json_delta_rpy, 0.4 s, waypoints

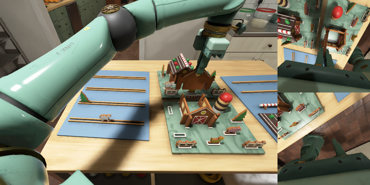R 447 -215 179, 1 1 -100, 26 -96 0, 55. L 613 86 213, -1 1 -100, -83 -56 0, 6. Base. Head 34 43. Camera 166 46 465, 60 41 -68, 56 -83 0

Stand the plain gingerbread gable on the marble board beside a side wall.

{"right": {"position": {"x": -0.2, "y": 0.7, "z": 0.2}}, "left": {"position": {"x": 2.0, "y": -19.6, "z": -25.2}, "rotation": {"roll": -0.3, "pitch": -0.3, "yaw": 0.0}, "grip": 0.05}, "base": {"forward": 0.0, "left": 0.1, "turn_left": 0.0}}
